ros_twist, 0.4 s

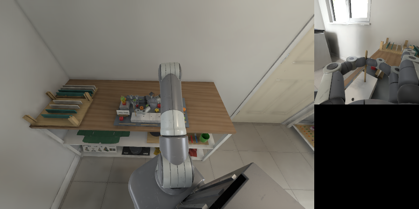R 538 -39 133, 9 100 0, 100 -9 1, 0, tips 0 -13 157, 30 108 170, 0 8 160, -30 108 170. Base. Head -33 49. Camera 5 114 787, 55 -36 -75, -55 -84 0

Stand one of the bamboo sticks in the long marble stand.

twist: {linear: {x: 0.001, y: 0.000, z: -0.036}, angular: {x: 0.00, y: 0.00, z: 0.00}}
gripper: {position: 0.000}
thumb: {thumb_x: 0.000, thumb_y: 0.000, thumb_z: 0.000}
index: {index_x: 0.000, index_y: 0.000, index_z: 0.000}
middle: {middle_x: 0.000, middle_y: 0.000, middle_z: 0.000}
ring: {ring_x: 0.000, ring_y: 0.000, ring_z: 0.000}
cmd_vel: {linear: {x: 0.000, y: 0.000}, angular: {z: 0.000}}
head: {pan: 0.00, tilt: 0.00}
